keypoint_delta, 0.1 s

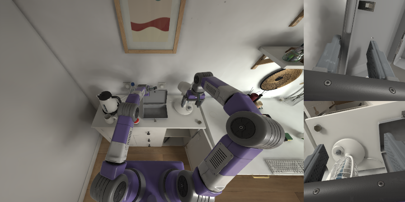R 259 562 410, 0 100 0, -100 0 1, 94. L -32 744 700, 17 79 59, 2 59 -81, 45. Camera 1743, 0 78 62, 100 0 0

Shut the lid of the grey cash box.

R500500500 L500508464503490519504488507
